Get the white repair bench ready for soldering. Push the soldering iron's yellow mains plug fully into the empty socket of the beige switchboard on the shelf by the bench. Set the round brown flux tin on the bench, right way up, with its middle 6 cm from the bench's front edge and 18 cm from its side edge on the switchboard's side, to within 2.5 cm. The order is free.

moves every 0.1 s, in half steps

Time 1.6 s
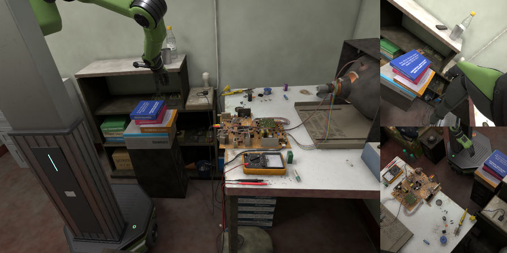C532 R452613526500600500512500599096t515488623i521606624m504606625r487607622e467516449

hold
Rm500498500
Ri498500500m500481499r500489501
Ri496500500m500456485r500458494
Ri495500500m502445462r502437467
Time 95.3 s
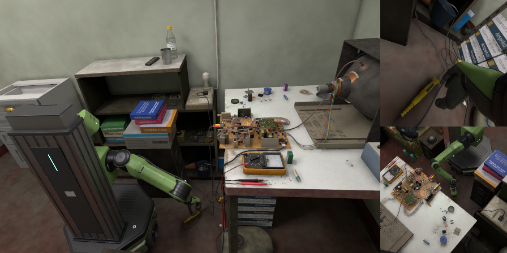C532 R475826498504597476563516576040t515520625i523574626m506574626r490540566e467717446

R496502508496462506500
R496502508496462506500
R496502508497462505500
R496502506497462505500
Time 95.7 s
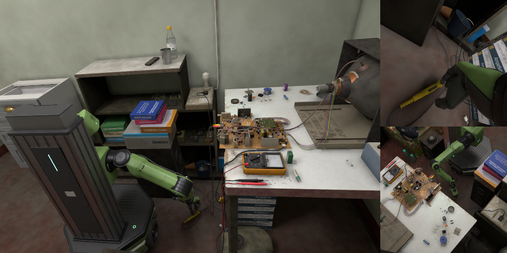C532 R474827500507596475542520588040t515520625i523574626m506574626r490540566e469714449

R495502504499462504500
R494502506499462504500
R496500506502462506500
R495500504502462506500
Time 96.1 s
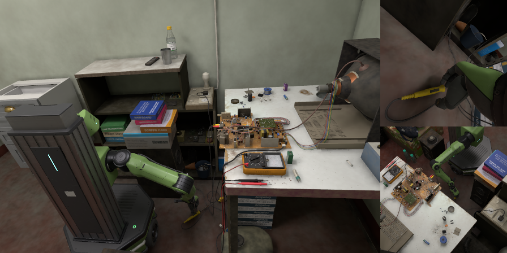C532 R473827501511597477512521597040t515520625i523574626m506574626r490540566e470712451

R494500502503464503500
R494500502505462503500
R496500501507462502500
R496502499509462501500
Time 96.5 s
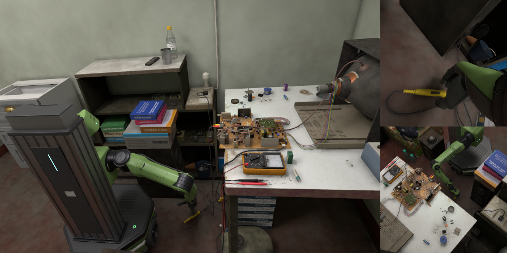C532 R472827502515598485484518597040t515520625i523574626m506574626r490540566e471711452

R496502499511464501500
R495502497513464500500
R497502497515466499500
R496504495516468497500
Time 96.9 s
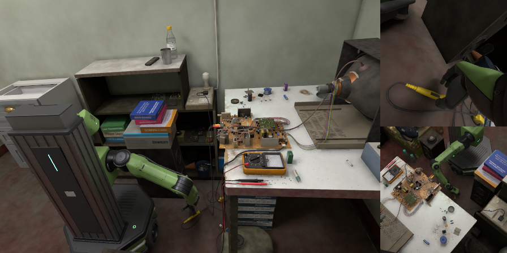C532 R472828502518598499460509591040t515520625i523574626m506574626r490540566e469713449

R496504495518470496500
R496502495516474497500
R499502496513482496500
R499502496508490498500
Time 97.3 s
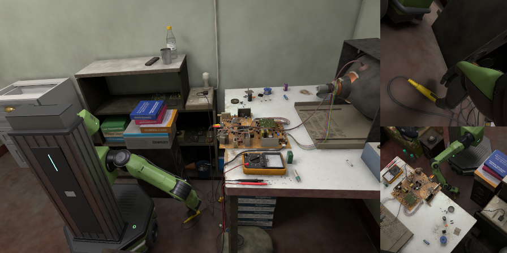C532 R471829501520597512445501584040t515520625i523574626m506574626r490540566e467717446

R499500498
hold
hold
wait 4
R500504500
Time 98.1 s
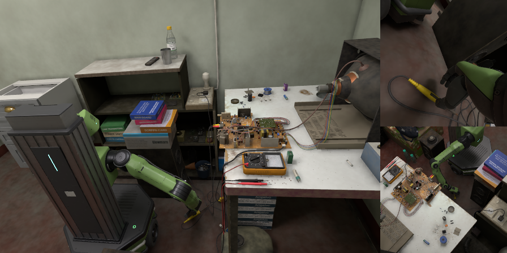C532 R471829501520597513445500583040t515520625i523574626m506574626r490540566e466717445

R500518500e500518500
R498536501e500534500
R498548501e497548499
R500550500e497550497
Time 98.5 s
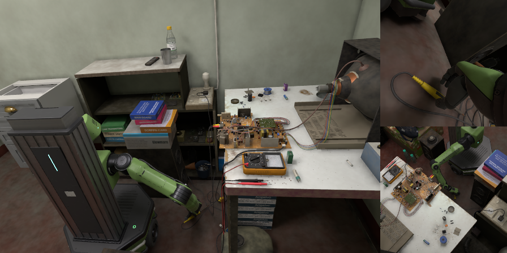C532 R471835501520597513445500583040t515520625i523574626m506574626r490540566e466723445

R501544502e501544502
R501530502e503530503
hold
hold
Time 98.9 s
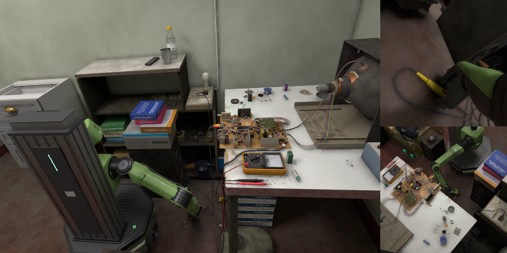C532 R471842501519597513445500583040t515520625i523574625m506574626r490540566e467730445

hold
hold
Rt500504500i500498500m500498500
Rt500507500i500495500m500494500
Ri500495500
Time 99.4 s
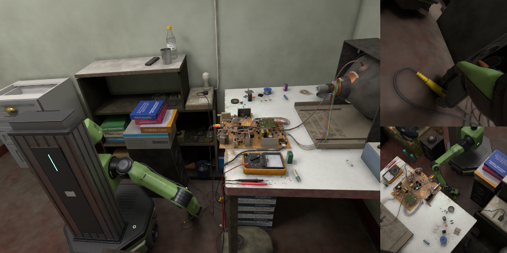C532 R471842501520597513445500583034t515523625i523572625m506572626r490540566e467730445

Rt500506500i500495500m500494500
Rt500505500i500495500m500494500
Rt500505500i500495500m500494500
Rt500505500i500495500m500494500
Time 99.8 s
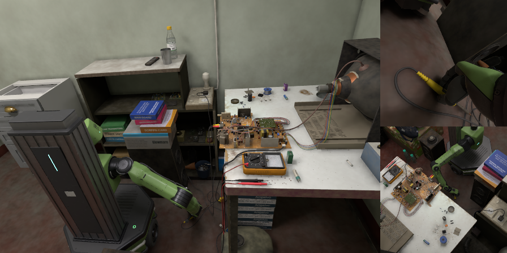C532 R471842501520597513445500583019t515530625i523565626m506563626r490540566e467730445

R500500500t500506500i500495500m500494500
Rt500501499i500495500m500499499
hold
Rt500510497i500497499m500495498r500500499
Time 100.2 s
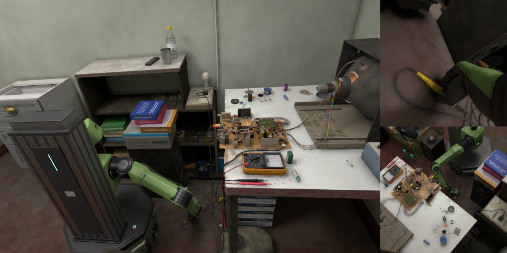C532 R471842501520597513445500583017t515530625i524561626m506562626r490540566e466730445

Rt501518495i499495498m500491497r500500497
Rt502524492i499491496m500488495
Rr500500497
R500500500r500500497
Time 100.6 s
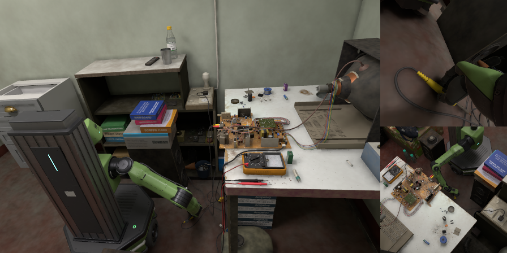C532 R471842501520597513445500583014t515532624i524561625m507561626r490540563e466730445

Rr500500497
Rr500500497
hold
Rr500501497
hold
